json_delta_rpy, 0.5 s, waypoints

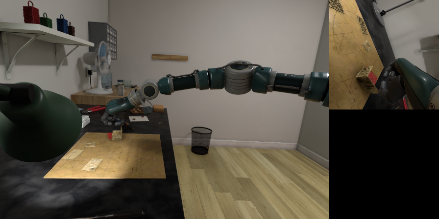R 371 -894 42, -10 -48 -87, 88 -46 15, 2, tips 17 34 106, 18 58 108, 6 43 74, -10 40 66, -22 39 59. Camera 810 -240 288, -74 -64 -22, -66 75 6

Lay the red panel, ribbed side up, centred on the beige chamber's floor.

{"arm": {"position": {"x": 0.4, "y": 9.1, "z": 8.7}, "rotation": {"roll": -0.1, "pitch": 6.3, "yaw": -3.7}, "grip": 0.41, "thumb": {"thumb_x": -3.5, "thumb_y": -24.0, "thumb_z": 9.8}, "index": {"index_x": -3.4, "index_y": 26.0, "index_z": 9.3}, "middle": {"middle_x": -0.1, "middle_y": 0.4, "middle_z": -0.5}, "ring": {"ring_x": -0.1, "ring_y": 0.0, "ring_z": 0.1}, "little": {"little_x": 0.2, "little_y": 0.0, "little_z": 0.1}}}
